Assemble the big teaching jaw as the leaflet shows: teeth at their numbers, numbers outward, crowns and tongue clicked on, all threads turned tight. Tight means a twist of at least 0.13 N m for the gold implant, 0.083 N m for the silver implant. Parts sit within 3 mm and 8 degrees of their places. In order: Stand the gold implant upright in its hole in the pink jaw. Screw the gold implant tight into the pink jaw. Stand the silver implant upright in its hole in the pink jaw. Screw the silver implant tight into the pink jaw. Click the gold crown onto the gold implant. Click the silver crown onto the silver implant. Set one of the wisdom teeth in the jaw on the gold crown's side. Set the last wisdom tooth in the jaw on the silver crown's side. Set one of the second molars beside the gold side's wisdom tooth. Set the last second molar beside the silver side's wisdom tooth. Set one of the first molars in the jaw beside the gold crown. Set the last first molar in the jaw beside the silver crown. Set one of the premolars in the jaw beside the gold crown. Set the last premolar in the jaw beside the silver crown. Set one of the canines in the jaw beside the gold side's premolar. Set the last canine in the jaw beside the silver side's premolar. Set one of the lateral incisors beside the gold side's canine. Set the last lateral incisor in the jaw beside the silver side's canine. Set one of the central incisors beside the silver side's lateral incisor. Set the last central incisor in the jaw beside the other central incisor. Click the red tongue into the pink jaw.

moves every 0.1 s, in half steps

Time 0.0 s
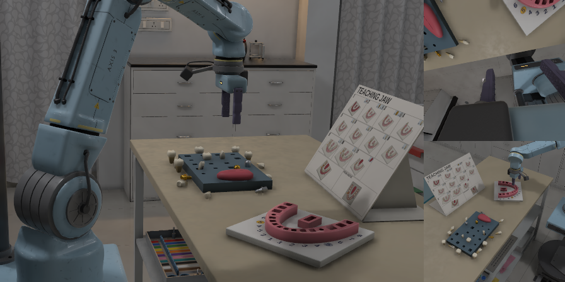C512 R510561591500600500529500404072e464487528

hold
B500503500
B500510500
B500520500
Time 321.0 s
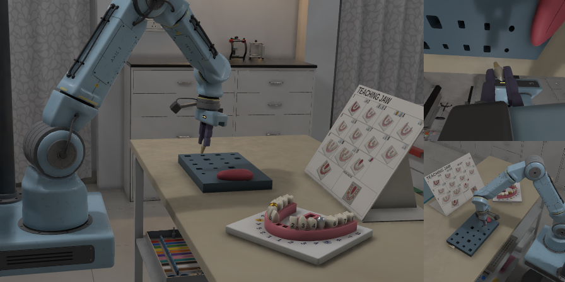C512 R496593660490599495553501416015e460494612

R537484411497534497500
R539494401496538495500
R543498396498540494500
R543500396499540496500
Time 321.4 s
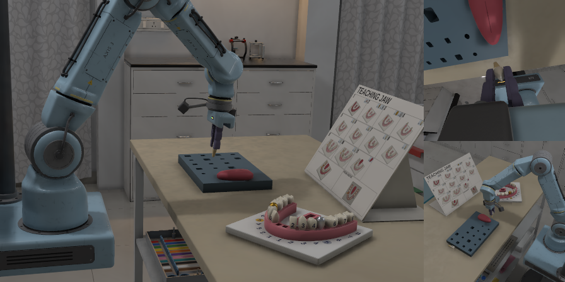C512 R505591639492600496528498404015e457490603

R541502394497540497500
R541500394496540495500
R543500393498542494500
R544500394499542496500
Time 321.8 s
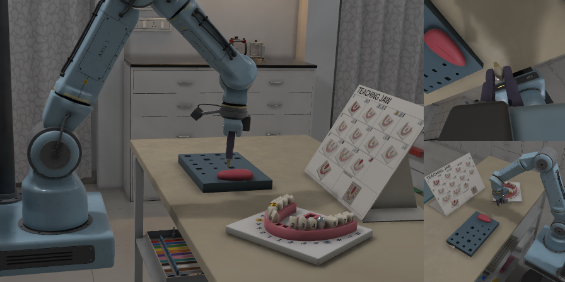C512 R514591616494600497497497400015e458489596

R543500396499540496500
R543500396499540496500
R543500396499540496500
R543502396499540496500
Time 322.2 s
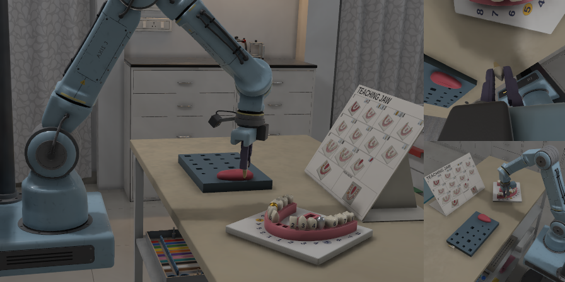C512 R524591593496600498467497406015e462490589

R541502394500540497500
R544500394500540497500
R544500394500540497500
R539504401499538496500
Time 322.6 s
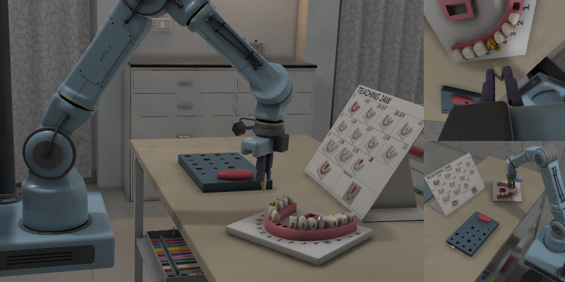C512 R534591571497600499440498420015e469494582

R536510409500536497500
R528516431500528497500
R521520448500520497500
R511516473500512497500
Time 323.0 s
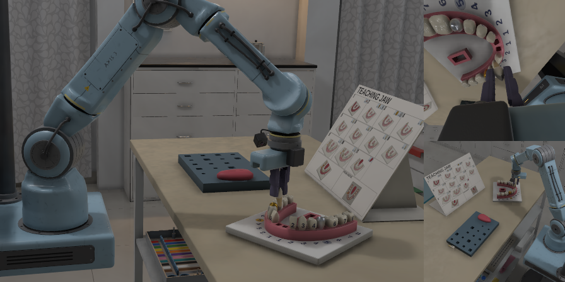C512 R540595555499600500424499435015e476499576

R505514488500504500500
hold
R500502500
hold
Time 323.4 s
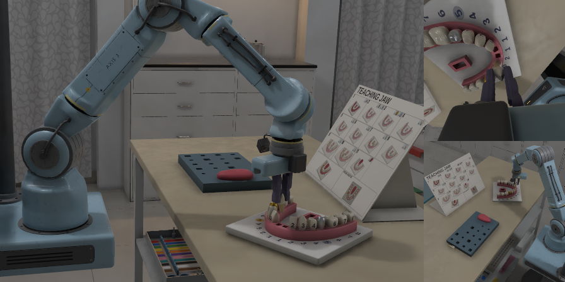C512 R541596553499600500423499436015e477500575

hold
hold
R502498499498496501500
R503496497494490502500
R503494497490482506500
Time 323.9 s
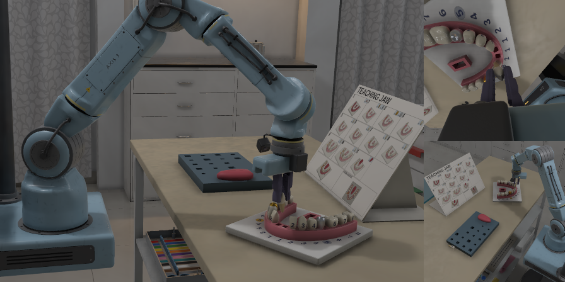C512 R541596553498600498425498434015e478500576

R503492495485476510500
R505494493483470511500
R505496493485470513500
R505502496488474513500
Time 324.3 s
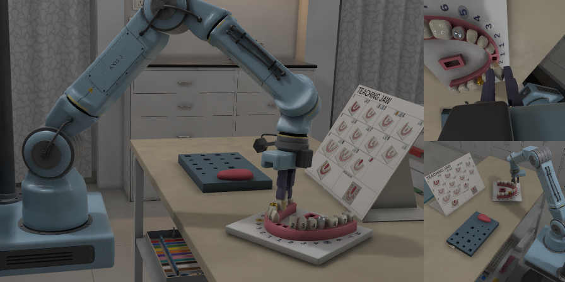C512 R542595552492599486441484421015e480502579

R505506496491482508500
R503508497494490505500
R500508500
R500506500
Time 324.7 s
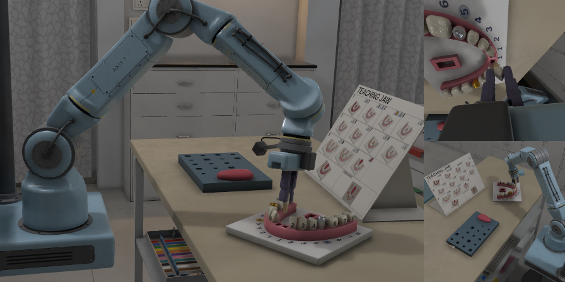C512 R543596551489597480450477417015e482504580

hold
hold
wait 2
R500502500
R502506499
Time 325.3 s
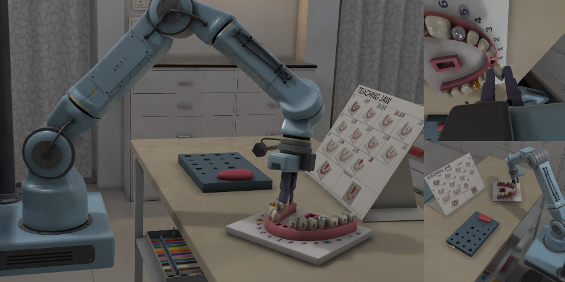C512 R543597551489597480449478417015e482504580

R502510499
R502512499
R500512500
R500512500
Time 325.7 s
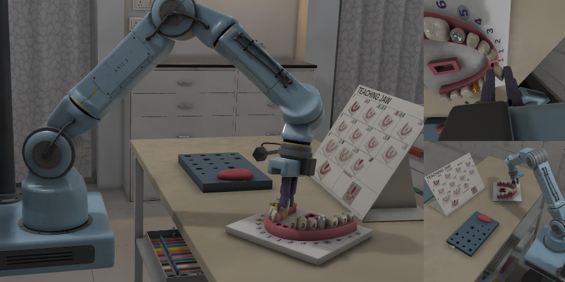C512 R543599551489597481449478417015e483505580

R500510500
R500510500
R500510500
R500510500
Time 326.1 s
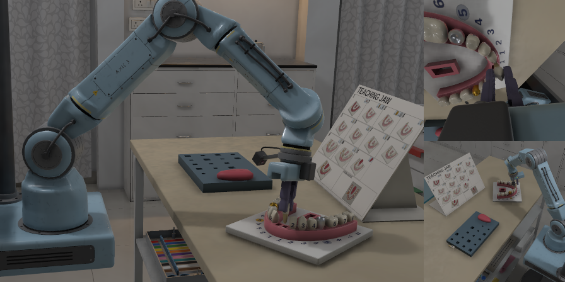C512 R543601551489597481449478417015e484506580

R500510500
R500512500e504504492
R500512500
R500510500
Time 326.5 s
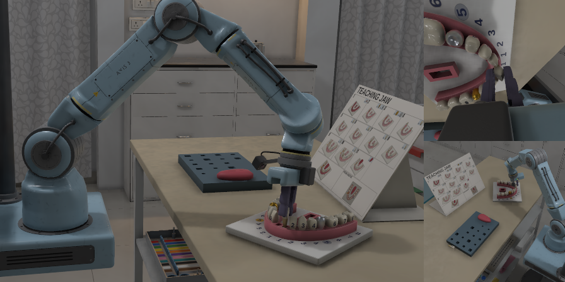C512 R543604551489597481449478417015e485507579

R500510500
R500510500
R500510500
R500510500
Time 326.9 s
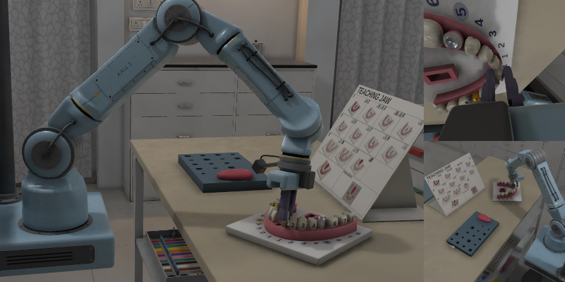C512 R543606551489597480449478417015e486507579

R500512500
R500512500
R500508500
hold
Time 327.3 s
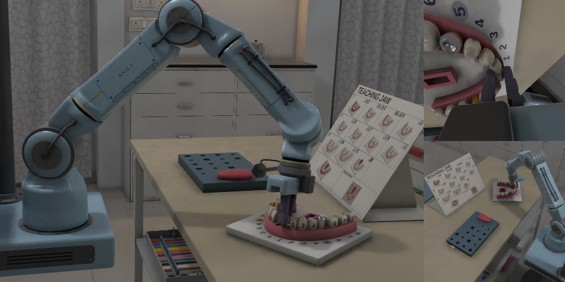C512 R543608551489597481449478417015e487508579

hold
hold
R501500502500498500510
R503500503500498500507
hold
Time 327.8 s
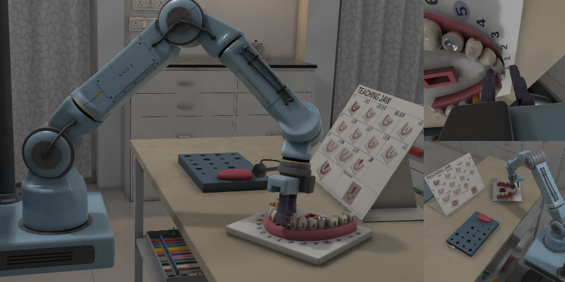C512 R543608551489597480450478416025e487508579

hold
hold
hold
hold
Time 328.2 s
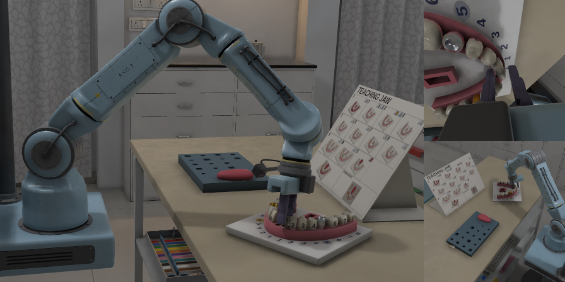C512 R543608551489597480450478416022e487509579

hold
hold
R500494500
R500484503
R501472507
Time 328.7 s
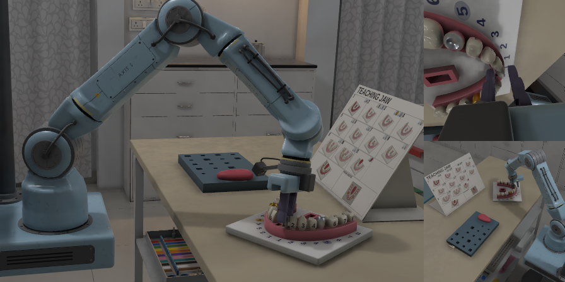C512 R543607551489597480450478416022e486508579

R500464516501496502500
R497464534503488503500
R491468555504478505503
R485480578507468505500
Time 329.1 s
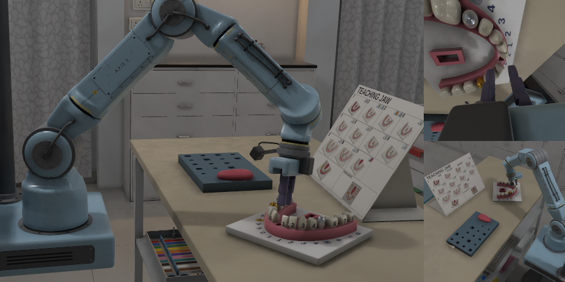C512 R543599558489598481458478412025e482504582

R480492593507462505500
R476502602508456506500
R472504610508452506503
R473504607510454505500
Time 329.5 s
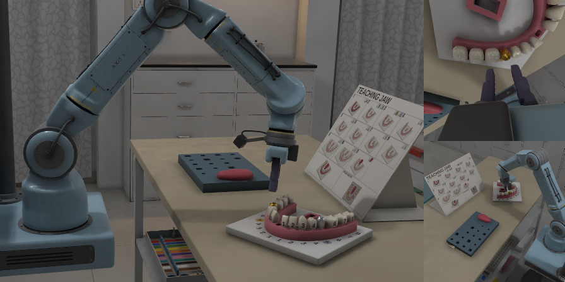C512 R537599580491598483490482402028e477500588

R475502610510454505500
R475504610508454506503
R476504607507454505505
R475504610508454504500
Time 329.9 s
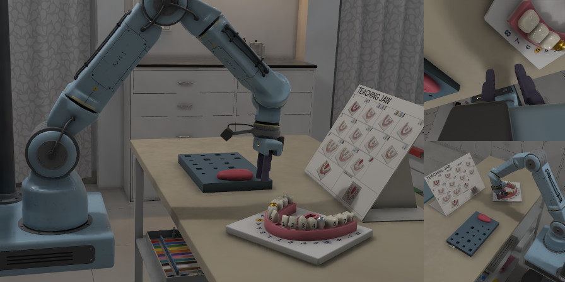C512 R531599604492599486525489404033e474498595

R474502609508454504500
R476504607508454504500
R475504610507454502505
R475504610507452502500
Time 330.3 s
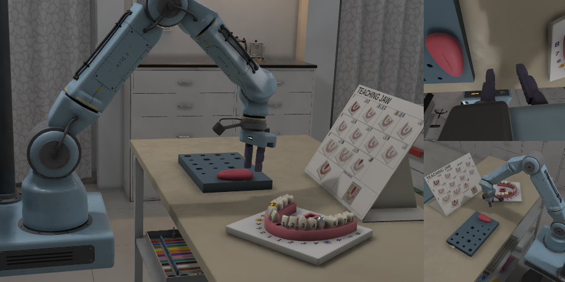C512 R526600628494599489558495418038e473499602

R476504607507454502500
R474504606507454502500
R474504609507452502504
R474504611507452502500
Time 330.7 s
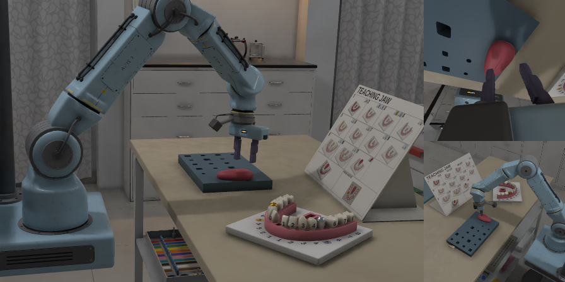C512 R520601651495600492583499444042e474502610

R474504611506454500500
R474504611506454500500
R475504610506452500505
R477504606506452500500
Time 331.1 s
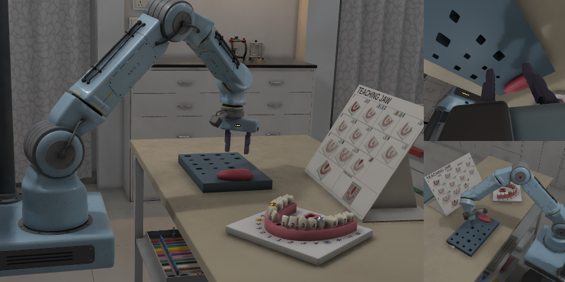C512 R514602676497600495597502477047e475508621

R474504609506454500500
R475504610504454499500
R474504609506454498504
R478508600504456499500
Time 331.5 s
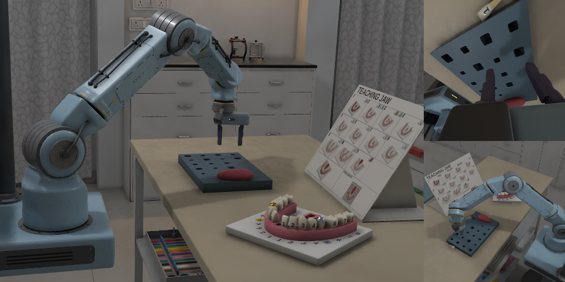C512 R508602700499600498599502513051e476517634

R480514585504462499500
R486520564504472499500
R491520542502482499503
R496516519502492499500
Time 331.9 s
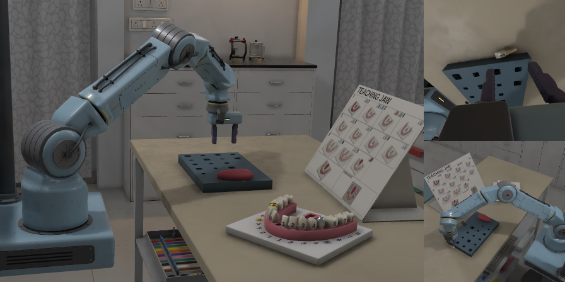C512 R505606714499600499594501535054e476527644

R498514507
R500508500
hold
R500500500
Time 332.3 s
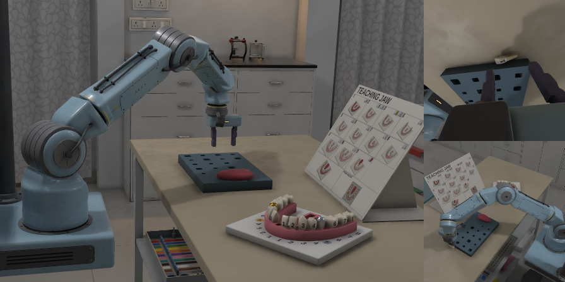C512 R504608715500600500594500535054e476528645

hold
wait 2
R500506500
R498514501500498500500
R497526500
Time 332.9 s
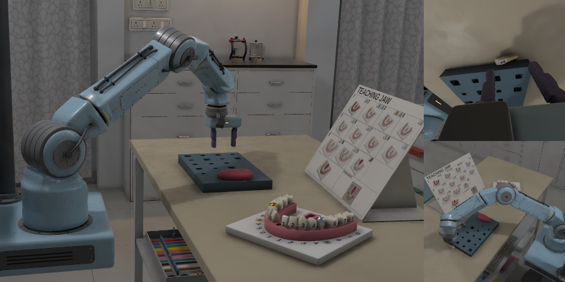C512 R504609715500600500593500536054e476528645

R497534500498498501500e513518502
R499536498
R500534500
R500526500
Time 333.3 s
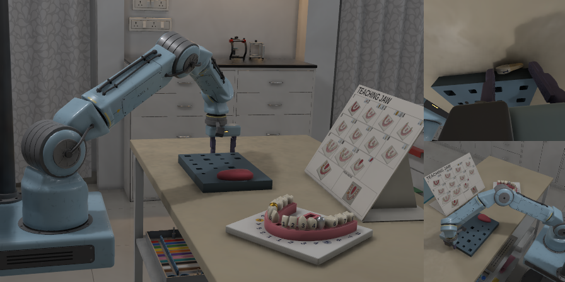C512 R504617715499600499593501537054e478532646

R500518500
R503508500
hold
hold
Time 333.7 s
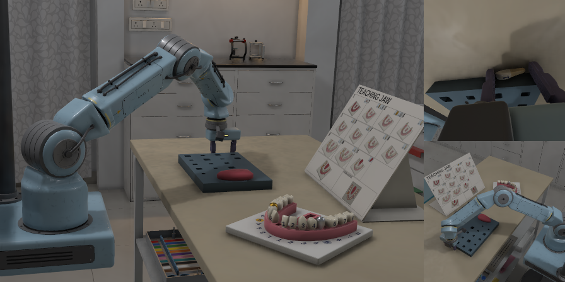C512 R504619715499600499593501537054e479533646

R501500502500500500487
hold
hold
R500500500500500500492
